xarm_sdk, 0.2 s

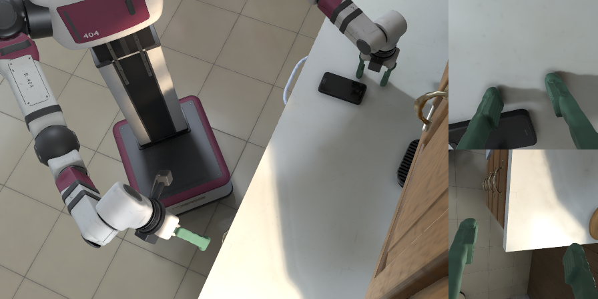R 596 -5 237, 14 37 -92, 77 54 33, 100. L 316 605 18, 4 -4 -100, 70 71 0, 52. Camera 921 54 1355, -38 7 -92, 35 93 -8
right.set_servo_cartesian([595.5, -5.4, 236.8, 160.1, -12.0, 129.6])
right.set_gripper_position(850)
left.set_servo_cartesian([316.1, 604.8, 17.6, -180.0, 2.9, 135.3])
left.set_gripper_position(438)

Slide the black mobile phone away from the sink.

right.set_servo_cartesian([595.0, -5.7, 237.1, 160.1, -11.9, 129.6])
left.set_servo_cartesian([301.1, 589.7, 21.4, -180.0, 3.0, 135.3])
